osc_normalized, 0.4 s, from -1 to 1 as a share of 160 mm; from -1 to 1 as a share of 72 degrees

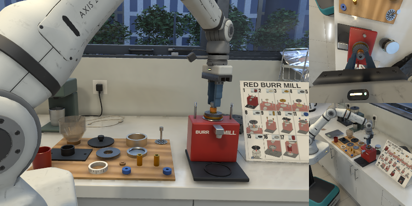R 623 282 1009, 0 0 -100, 15 99 0, 28. Base. Camera 154 -308 1158, 39 90 -21, 92 -39 2

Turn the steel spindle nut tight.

[0.000, 0.000, 0.000, -0.002, 0.001, 0.001, 0.78, 0.000, 0.000, 0.000]
